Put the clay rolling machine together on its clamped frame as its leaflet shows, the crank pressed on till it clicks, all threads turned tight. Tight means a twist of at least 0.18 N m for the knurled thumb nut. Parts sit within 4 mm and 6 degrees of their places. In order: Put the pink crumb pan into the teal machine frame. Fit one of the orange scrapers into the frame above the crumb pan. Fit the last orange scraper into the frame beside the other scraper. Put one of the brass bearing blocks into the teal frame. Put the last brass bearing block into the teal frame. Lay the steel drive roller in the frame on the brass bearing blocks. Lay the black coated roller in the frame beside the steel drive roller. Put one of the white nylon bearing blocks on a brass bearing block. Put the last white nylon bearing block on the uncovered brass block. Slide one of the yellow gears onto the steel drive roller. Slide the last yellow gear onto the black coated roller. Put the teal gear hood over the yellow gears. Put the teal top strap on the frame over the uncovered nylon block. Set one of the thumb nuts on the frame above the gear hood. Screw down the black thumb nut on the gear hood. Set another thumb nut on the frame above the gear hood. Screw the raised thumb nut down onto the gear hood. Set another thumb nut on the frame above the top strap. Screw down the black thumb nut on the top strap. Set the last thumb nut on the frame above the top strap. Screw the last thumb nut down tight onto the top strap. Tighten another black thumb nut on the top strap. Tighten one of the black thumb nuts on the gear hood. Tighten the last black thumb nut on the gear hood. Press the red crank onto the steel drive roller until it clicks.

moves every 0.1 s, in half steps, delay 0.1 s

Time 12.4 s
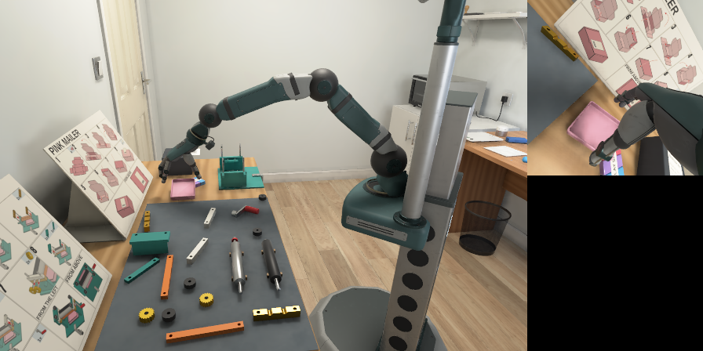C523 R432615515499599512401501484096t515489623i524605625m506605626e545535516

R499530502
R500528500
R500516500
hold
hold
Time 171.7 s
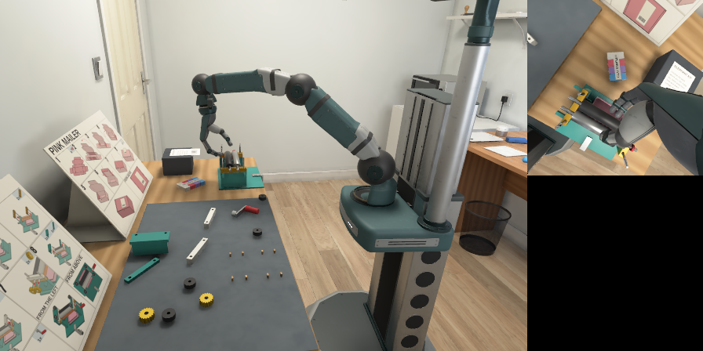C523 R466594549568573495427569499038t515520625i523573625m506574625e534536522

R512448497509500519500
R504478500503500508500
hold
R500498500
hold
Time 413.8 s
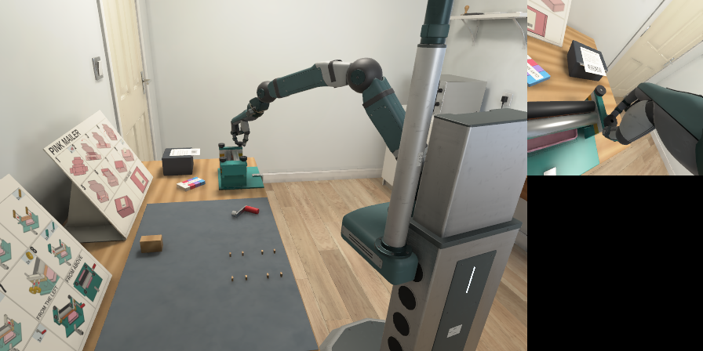C523 R479599571498600500422498562013t514528624i515567625m507545563e573526503

Ri500502500m500498507
Rm499499507
Rm499500505
R500498500499498497500m499501504
R497498501m500500502
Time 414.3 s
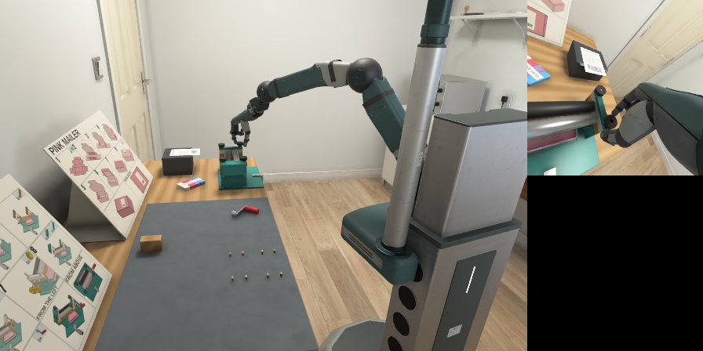C523 R479599571498600500422498562019t515523624i515571625m506543572e573527503

R497498501499498497500m500500502
Rm500500501
hold
hold
hold
R486500487500496500500t500503500i500497500
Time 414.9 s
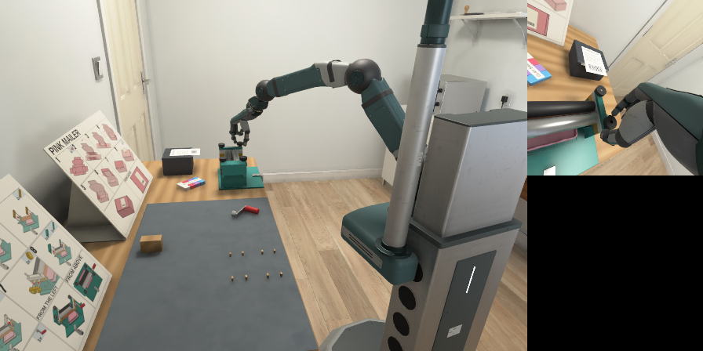C523 R478598571500600500421500561019t515523624i515571625m506543574e572527503

R481500475502494501500t501513497i502487497m500500498
R510500483502498501500t500507499i501494499m500501500
R549498499500504500500t501516496i502485496m500500498
R556498517500508500500t499493502i498507502m500500501
R547502531498508499500i498498500m500500501
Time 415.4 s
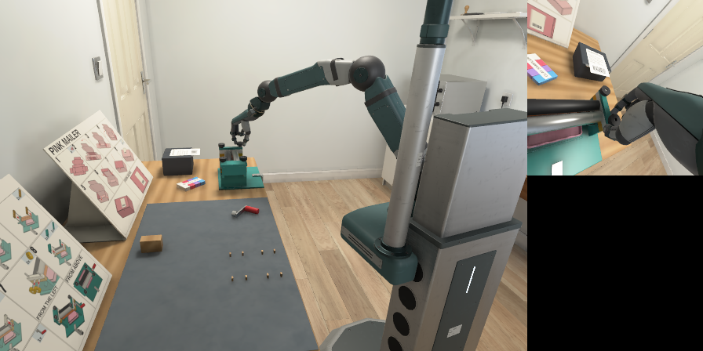C523 R480598568499600501420499561009t516535622i517575626m506544573e574525501

R525504536
R485500528i500490499
R449502516498498499500i500497499
R436502501500494500500i500499500
R443500480500490500500
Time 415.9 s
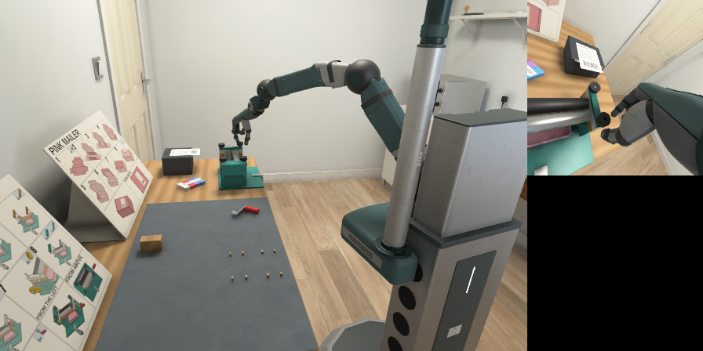C523 R478598574500600500422500562018t514523625i515568625m506543574e572528505

R459500470502492501500t505505499
R489500471t508513499
R523500475t505514499
R552498487500504500500t501506500
R564500501500506500500t499500500
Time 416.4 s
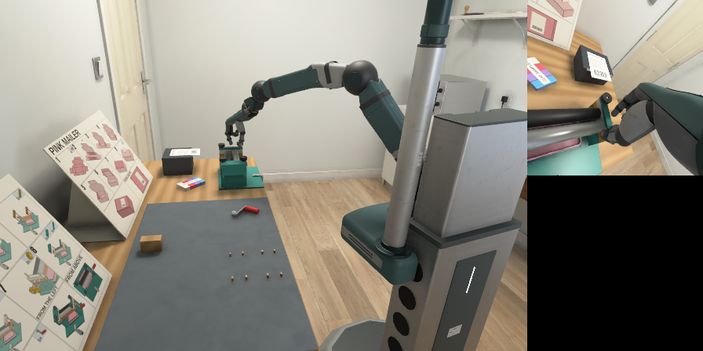C523 R475598568500600500419499559015t516526624i515569626m506543574e570528503

R556500517500508500500
R544502529498508499500
R515502534498506499500i500486498
R478500527i501488498
R449500516500496500500i500497499
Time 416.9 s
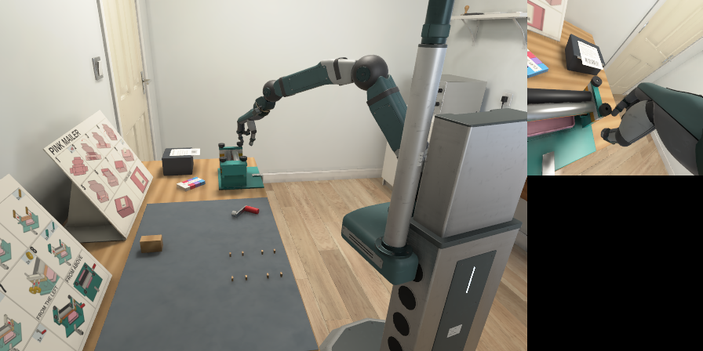C523 R484598573499600500423499563016t515525624i515569625m506544574e576525502

R438500500500492500500i500501500
R447500482500492500500
R459500470500492500500
R486502469t508512500
R518502475t506514499
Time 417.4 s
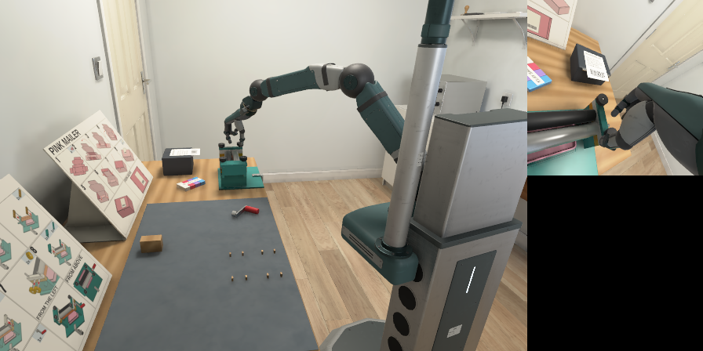C523 R472599569501600500419500558020t514521625i515569625m506544574e568530504

R552498487499504502500t502506499
R566498500500508500500t500501500
R556500517500508500500t499498500
R543502531500508500500
R515502534t499498500i500486499
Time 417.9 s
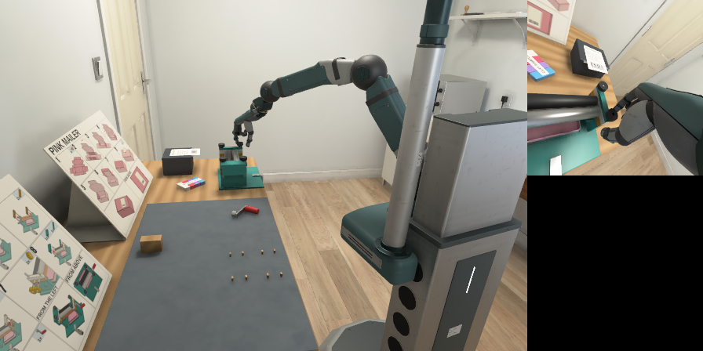C523 R485598571499600501422499563020t516525624i515576626m506544574e576524502

R479500526t499499500i500489499
R449502514499496497500i500497500
R438500500500492500500i500501500
R444500483500492500500
R458500472500492500500t504505500
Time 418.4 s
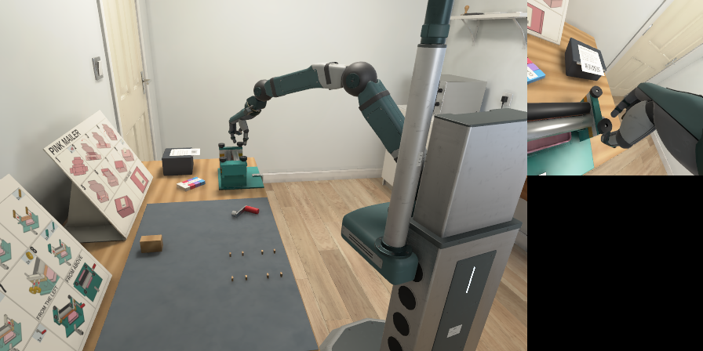C523 R476598574500600500421500561025t509516625i515568625m506544574e570529506

R488502470t508513499
R521502474t506515499
R552498487501504503500t502507499
R565498502499508502500t499500500
R556500517500508500500
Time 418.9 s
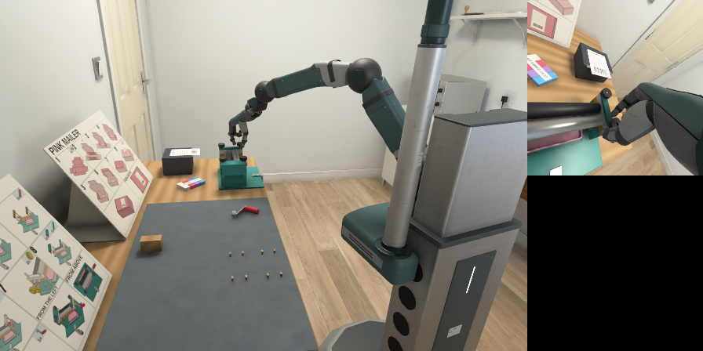C523 R480598568499600501420499561018t517527624i516576626m506544574e574525501

R544502529499508497500
R514500531i500487499
R477500525i500489499
R449502514500496500500i500497500
R438502500500494500500i500501500
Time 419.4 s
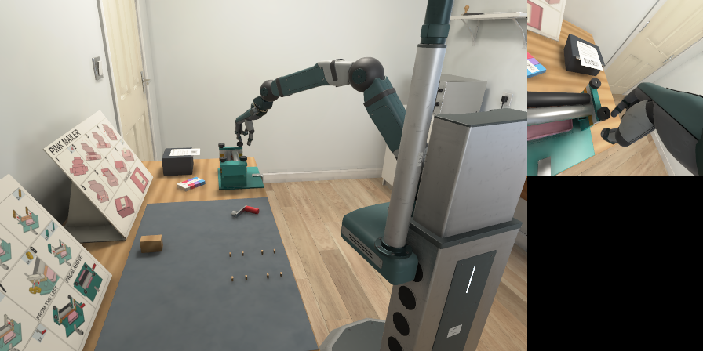C523 R481599574500600500422500563015t515525624i515567625m506544574e574526504

R444500483500492500500
R458500472502492501500
R488500470t507512499
R521500474t505514499
R552498487499504502500t502507499
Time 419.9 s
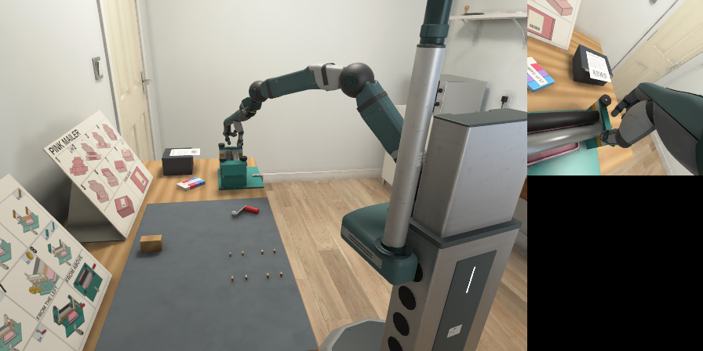C523 R474599568500600500419500558017t516524624i515569625m506544574e570528503

R565498502500508500500t500501500
R556500517500508500500t499498500
R544502529498508499500
R514502531i500486499
R479502526i500489499
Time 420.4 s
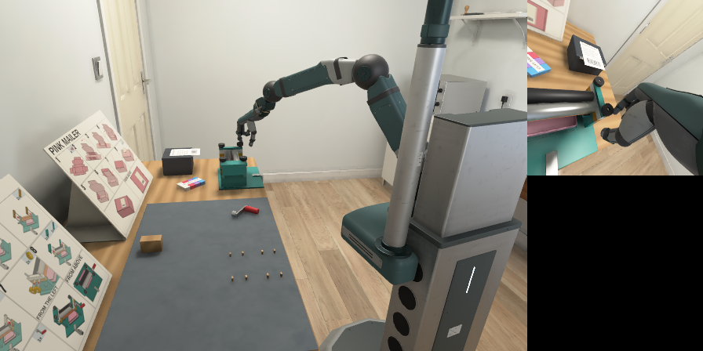C523 R485599572499600500423499564017t516525624i515571625m506544574e576525502

R449502516500496500500i500497500
R437500502500492500500i500501500
R444500483500492500500
R457500473500492500500i500502500
R472500480t507513500
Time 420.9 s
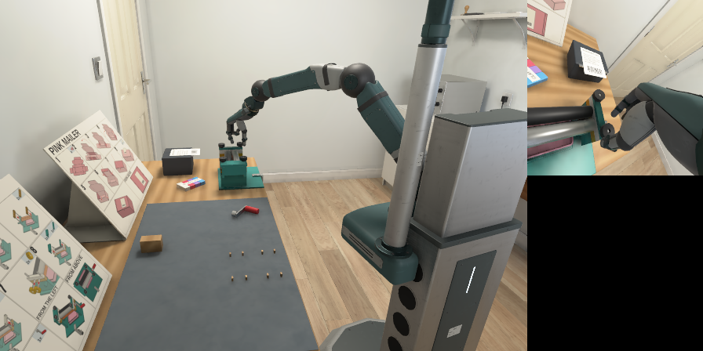C523 R473599571501600500419501559028t512513625i515569625m506544574e568531505

R486502491t505515499
Rt502510499
R503498499t500502500
R504498500t499498500
R518500491
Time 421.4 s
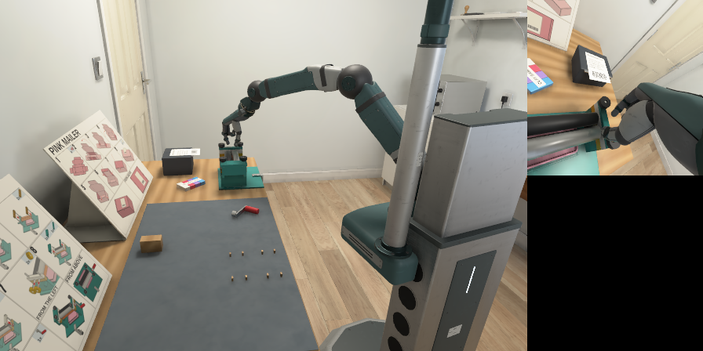C523 R471599570500600500419500559014t517527624i515569625m506544574e567531505

R533500482
R552498487502504501500
R563500503500508500500t499499500
R556500517500508500500
R542502528499508497500i500492499
